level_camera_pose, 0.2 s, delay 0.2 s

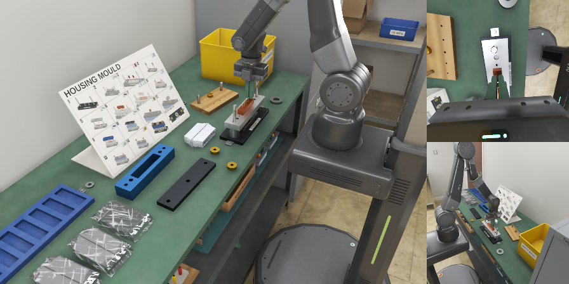R 118 649 1182, 0 100 0, 88 0 -47, 2. Base. Camera 761, -1 59 81, 100 2 0
R529662546500600500588500453002 B500500500

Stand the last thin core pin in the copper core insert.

R529664546500600500588500453000
